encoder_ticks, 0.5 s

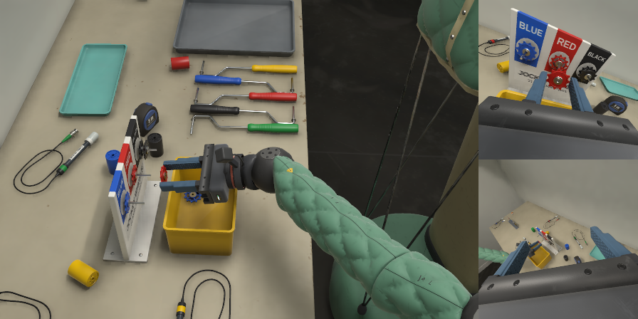R joints 40 71 -16 140 -109 57 30, 622 -269 1368, 74 53 -40, 57 -82 -3, 110. L joints 54 49 -90 117 -30 -54 -73, 761 114 946, 94 -29 -18, -27 -95 15, 40. Torso joints 789. Camera 782 883 1762, -15 -69 -71, -98 21 0
2507,2856,1862,3642,810,2692,2386,110,2664,2606,1026,3383,1702,1437,1213,40,789

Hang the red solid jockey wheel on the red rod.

2509,2856,1861,3642,810,2693,2387,110,2643,2579,1016,3338,1526,1393,1225,30,789
